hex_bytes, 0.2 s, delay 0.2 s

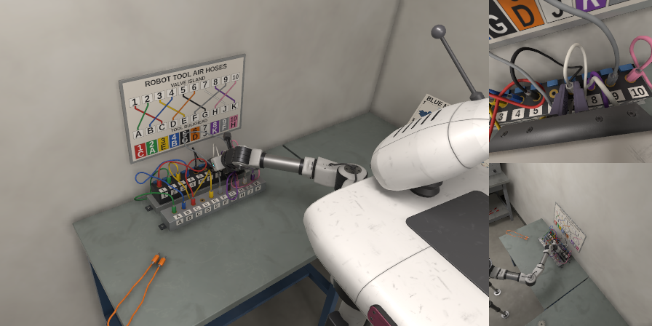R -63 918 1229, -46 62 64, 81 -1 58, 12. Base. Camera 1025, 3 60 80, 100 -6 0

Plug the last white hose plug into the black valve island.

88580B78B800800800FFF800800800
